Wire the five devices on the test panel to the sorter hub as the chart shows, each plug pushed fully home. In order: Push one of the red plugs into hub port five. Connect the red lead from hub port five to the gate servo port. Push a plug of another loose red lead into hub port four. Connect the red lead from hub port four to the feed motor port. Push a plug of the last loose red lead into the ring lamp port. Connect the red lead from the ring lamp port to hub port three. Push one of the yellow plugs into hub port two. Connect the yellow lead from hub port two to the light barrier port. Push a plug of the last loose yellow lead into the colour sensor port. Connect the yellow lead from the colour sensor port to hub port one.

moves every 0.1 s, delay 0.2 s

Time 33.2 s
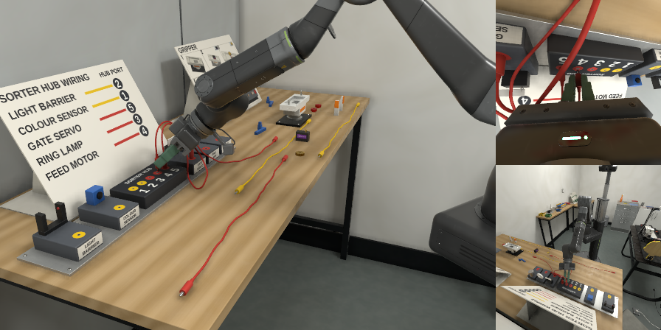C523 R451599495427569504494500400011e555494462

R502509500
R502511500
R502512500
hold
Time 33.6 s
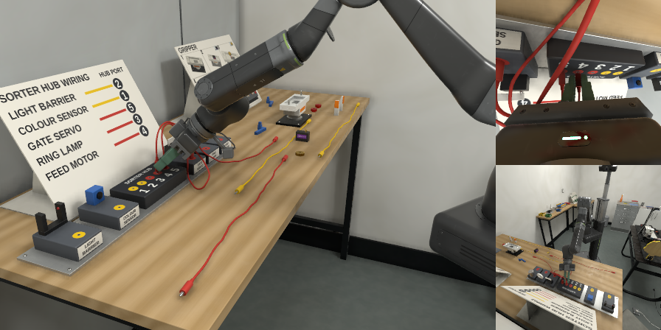C523 R451601495427568504494500400011e554495463

hold
R502505500
R502503500500500498514
R502503500500500498507
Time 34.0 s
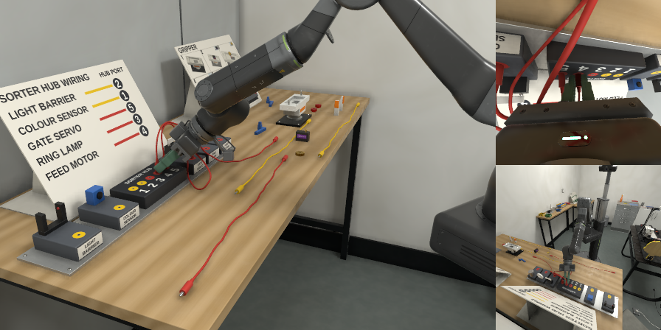C523 R451602495426567505494500400011e554496463

R502502500500500499500
R502502500
hold
hold
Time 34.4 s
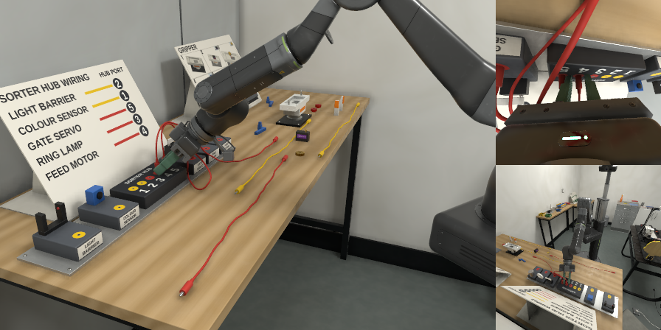C523 R451602495427569504494500400025e554496463

R502498499
R504496499
R508491499
R515481500
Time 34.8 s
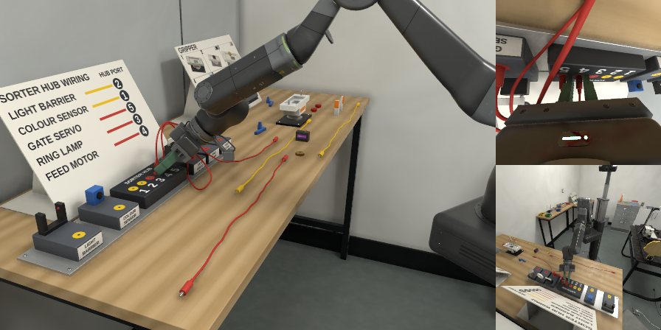C523 R451602495428569505494500400018e554496463

R521473500501499499510
R525464503504496497500
R527460506507493494500
R529464515511490490500
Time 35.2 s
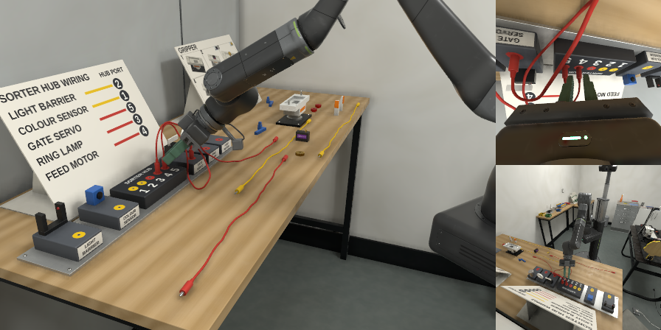C523 R457594495428569505495501400018e559489462

R530472524515488486500
R532482534517486484500
R534491540517484482500
R536497545517484481500
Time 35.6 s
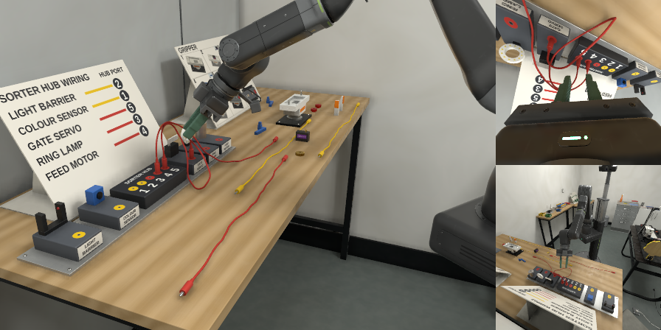C523 R470580503439579507512518402028e569479461

R537500547518484480500
R539501548518485479500
R539502548517486479500
R539502548516486479500
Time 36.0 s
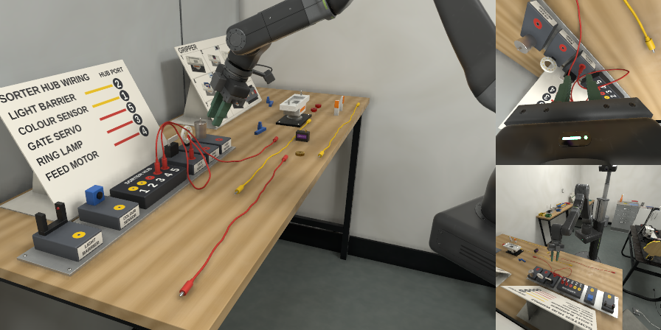C523 R485579522461590516542534416028e573477466

R539502548516486478500
R538505548517487477500
R536511546517487477500
R535518544516488476500
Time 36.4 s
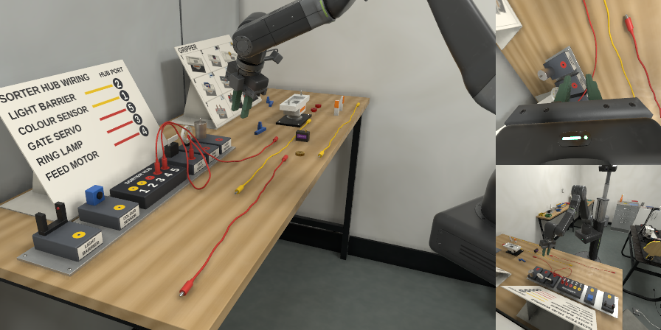C523 R501580542485594532568533435028e573479472

R534523543516488476500
R532528541515489477500
R529530537514490479500
R524530530512492482500
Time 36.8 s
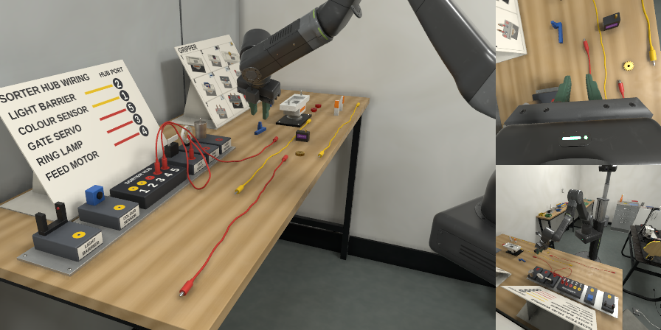C523 R516588560509585552588518455028e569486480

R518528523510493486500
R512522514506496491500
R507515507503498496500
R503507502
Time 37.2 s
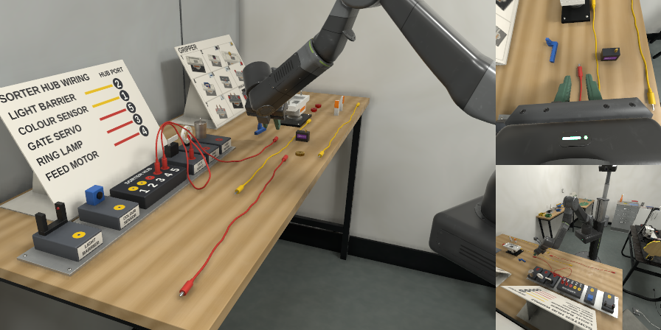C523 R524600572522572566594502467028e564497488

hold
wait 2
R501500500
hold
R501500500
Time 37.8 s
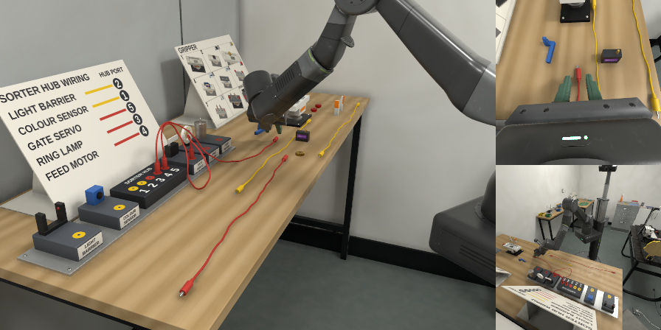C523 R525603573522571567595500468028e563500490

R501500499
hold
hold
hold
R503504506
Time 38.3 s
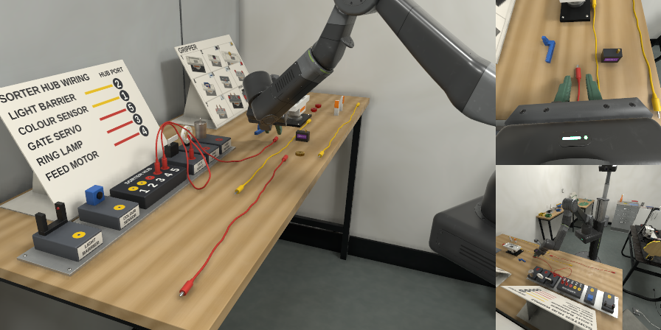C523 R525604573522571567595500468028e563500490

R505509513
R506515516
R505516515
R504514509
R502509503
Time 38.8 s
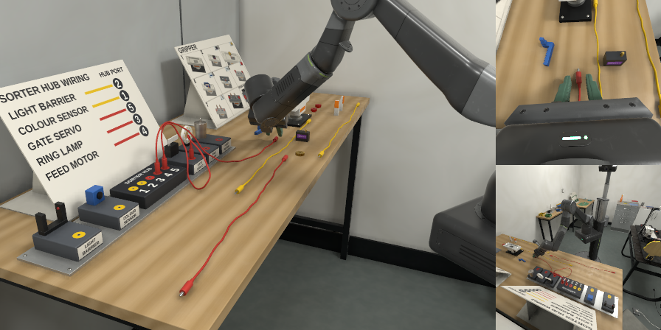C523 R527607577522571567595500468028e563504494

hold
hold
hold
R501500499500500500472
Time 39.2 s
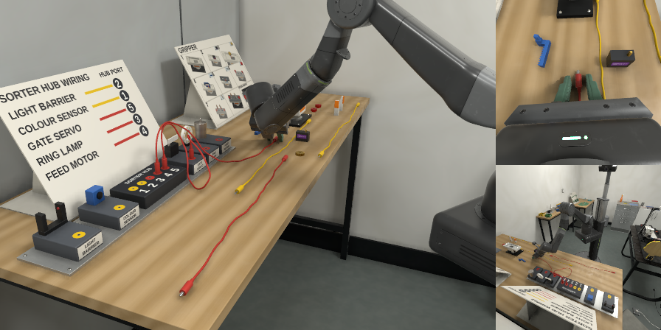C523 R527612580522571567595500468028e562507496

hold
hold
hold
hold
hold
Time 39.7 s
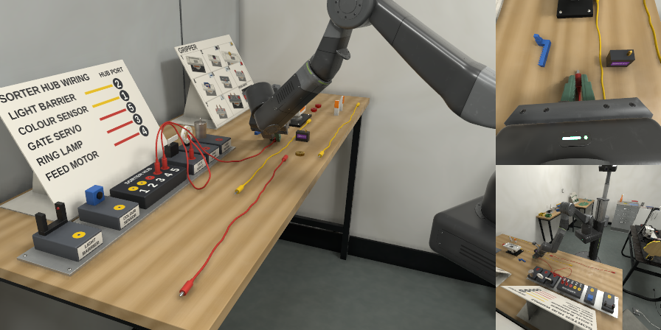C523 R527612580522571567595500468011e562507496

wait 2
R500493499
R499486498500500501500
R496478495498502504500
R493476492496505507500
R488477490493509511500
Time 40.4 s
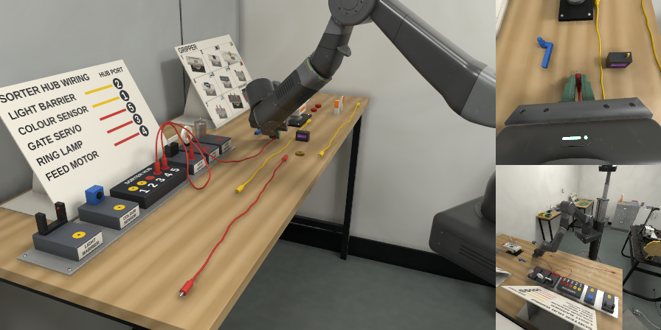C523 R527609579522571567595501468011e563505495

R485482488491512515500
R482487487489514519500
R482492487487515521500
R481494487487516522500
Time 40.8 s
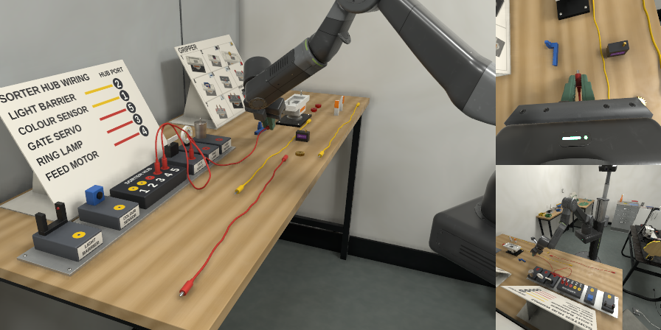C523 R521600575516581556588514454011e565499491

R480494487487517522500
R480493487487517522500
R480492487488516522500
R480492487488516522500
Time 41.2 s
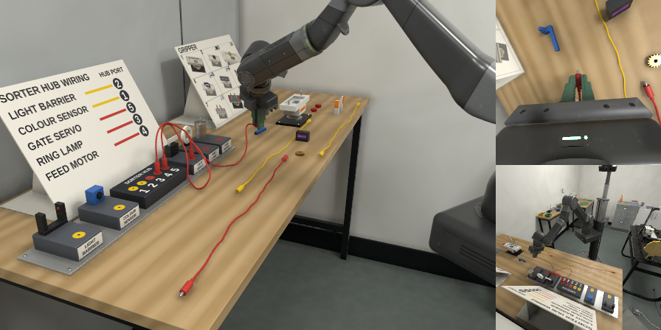C523 R512598569499593538566529431011e567496490

R480492487487517522500
R479491488487517522500
R479490489488517522500
R480491489488517522500
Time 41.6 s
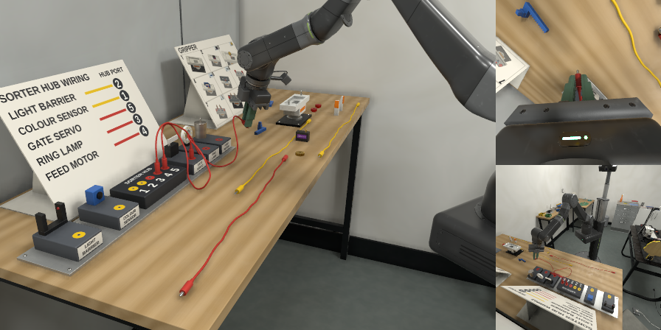C523 R503595564476594524537532412011e570493490

R480491488487516522500
R480489489487516522500
R480490490487516521500
R483495491489515519500
